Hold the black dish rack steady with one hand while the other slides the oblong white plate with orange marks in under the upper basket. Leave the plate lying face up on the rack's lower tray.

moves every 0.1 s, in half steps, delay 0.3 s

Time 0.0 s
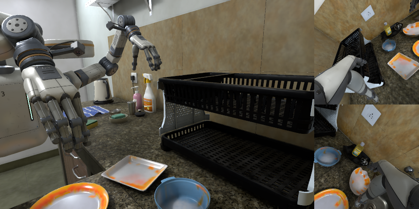C514 R459536343499600500575500434096t515488623i521606624m504606625r487607622l472604602e380508334 L489509457500600500425500566096t515512623i521394624m504394625r487393622l472396602e439508508

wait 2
Li501500500r500511501l500502501
Li502500500m501500500r500542494l502524507
Li502500500m502500500r502564467l506554496
Lr503551448l507561468
Ll504538454
Lr501504479l502511463
Ll500500484
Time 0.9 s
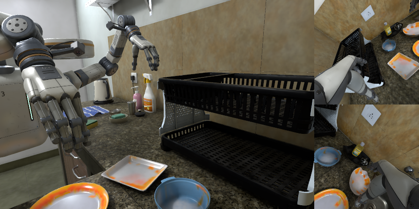C514 R459536343499600500575500434096t515488623i521606624m504606625r487607622l472604602e380508334 L489509457500600500425500566096t515512623i523395624m505394625r488437614l474423609e439508508

Lr500500495l501500494
Rt507504501i500503499m500501500
Rt537527501i501509496m500509499r500504499
Rt558557487i503525486m500522495r499513495l497504497 Lr500499499
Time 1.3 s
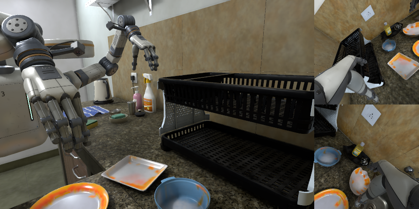C514 R459536343499600500575500434096t515488623i521606624m504606625r487607622l472604602e380508334 L489509457500600500425500566096t515512623i523394624m506394625r490461571l479461562e439508508

Rt551582467i505530479m500539482r497528485l494509493
Rt511588453i505530475m500535479r496531480l490516486
Rt486562464i503516485m501522484l491516485
Ri501508491m501509491r498511489l493513487
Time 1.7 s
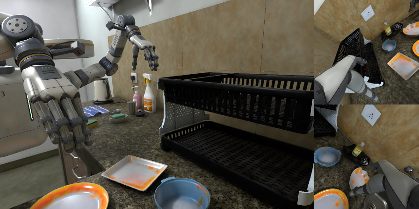C514 R459536343499600500575500434089t552512624i522615620m504616624r487612620l471605602e380508334 L489509457500600500425500566096t515512623i523394624m506394625r490460567l479461559e439508508

Rt487510496l497505494
Rt492505498l499503496
R500496500i500503496r499501499 L500496500
R500486500e500486500 L500486500e500486500
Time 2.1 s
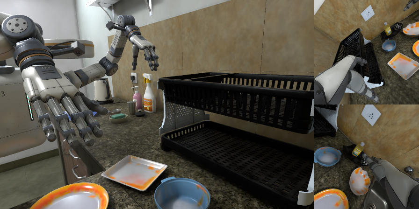C514 R459536343499600500575500434033t564599577i526642600m504652604r483642600l462620589e380508334 L489509457500600500425500566096t515512623i523394624m506394625r490460566l479461559e439508508

R500472500t498501499e500470500 L500472500e502472499
R500458500t501500499e500460500 L500458500e500458500
R500448500t500500499e501454502 L500448500e496446500
R500450500e501454502 L500450500e497448499
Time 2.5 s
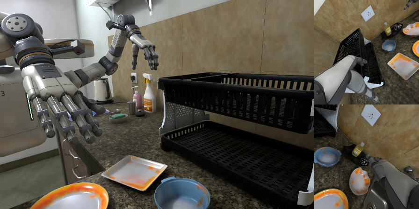C514 R459535343499600500575500434029t557603575i526641600m505653602r482645597l460623585e380507335 L489508457500600500425500566096t515512623i523394624m506394625r490460566l479461559e439506508

R500454500t499500500e500456500 L500454500e497454499
R500458500e500456500 L500458500e500458500
R500460500e500458500 L500460500e500460500
R500462500e500460500 L500462500e500462500
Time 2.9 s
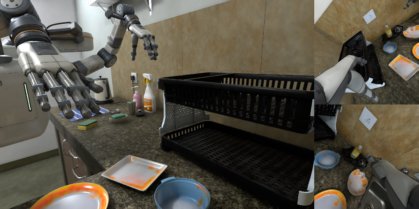C514 R459524343500600500575500434028t556604574i526641600m505653602r482645597l460623585e380498335 L489498457500600500425500566096t515512623i523394624m506394625r490460566l479461559e439496508

R500464500e500462500 L500464500e500464500
R500462500e500462500 L502462499e500460500
R500462500e499462498 L502462499e502462499
R500460500e500460500 L500460500e502462499
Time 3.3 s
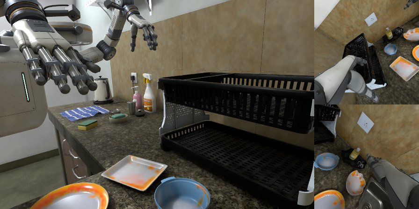C514 R459515343499600500575500434029t555604574i526641600m505653602r482645597l460623585e380488335 L489489457500600500425500566096t515512623i523394624m506394625r490460566l479461559e438487508

R500466500e499464498 L500464500e503466501
R500476500e498470497 L500476500e505480501
hold
hold
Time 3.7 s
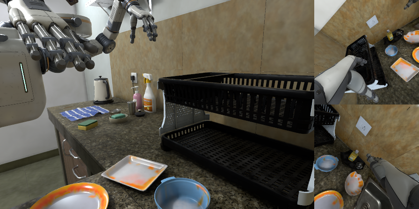C514 R459507343500600500575500434029t555604574i526641600m505653602r482645597l460623585e380480335 L489480457500600500425500566096t515512623i523394624m506394625r490460566l479461559e439478508

R500500500
hold
hold
R502500508499498498500 L496518493499494498500t500495501i501508501m500506500
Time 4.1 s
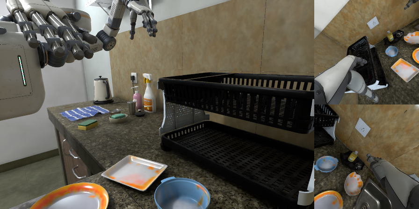C514 R459504343500600500575500434029t555604574i526641600m505653602r482645597l460623585e380476334 L489477457500600500425500566096t515512623i523394624m506394625r490460566l479461559e440476508

R505502513498496497500 L495538484500490496500t500488501i501515501m500512500e514548504
R506504515498494497500 L494546478499488494500t500488501i500514501m500512500e490530515
R504502514499494498500 L492546479499488494500t500487500i500511500m500512500e466502524
R501502513499496498500 L492548482500486496500t500488500i500511500m500512500e459492526
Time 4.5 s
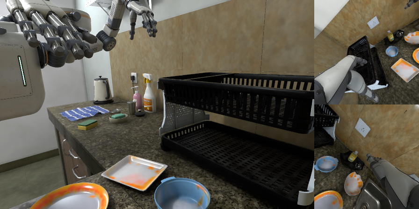C514 R459504343500600500575500434029t555604574i526641600m505653602r482645597l460623585e380476334 L489479457501600500424501565096t515511623i523397625m506395625r490460566l479461559e440478508

R504502519498494497500 L490562475499482494500t500487500i500511500m500512500
R510506525499490494500 L490584467498478492500t500487500i500511500m500512500
R510508529499488494500 L489594465498476489500t500489500i500512500m501512500
R510506533496488493500 L490598462498474489500t500490500i500505500m501512500
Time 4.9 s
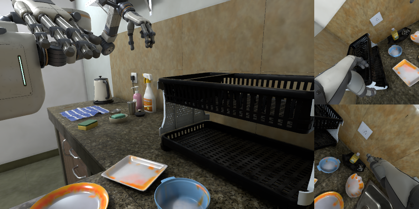C514 R460504346502600498578497437029t555604574i526641600m505653602r482645597l460623585e380476334 L488489452505600500418505557067t515495624i524414626m506411625r490460566l479461559e436481512

R511506535495488491500 L494598466497474490500t500492500i500506500m500505500
R512508537496488493500 L501598469497474490500t500498500m500504500
R513510539496486493500 L506600471496474489500i500502500m500501500
R513510539498486492500 L510596473497472488500t501492499i499505499m500506499r500500498l500500499
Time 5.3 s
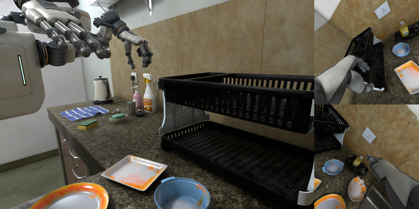C514 R462506353507600497582492444029t555604574i526641600m505653602r482645597l460623585e381477335 L486509445513599501410511541039t515481624i524428626m507427625r490460566l479461559e429478515

R511508540497486490500 L510598473497472488500t500499500i500501500m500501500r500500499l500499500
R510508538495486491500 L511596471497474488500t500499500l500500501
R511508535496486493500 L512596472497474488500i500498500r500500501l500500501
R511508535498486492500 L512598472497472488500i500499500
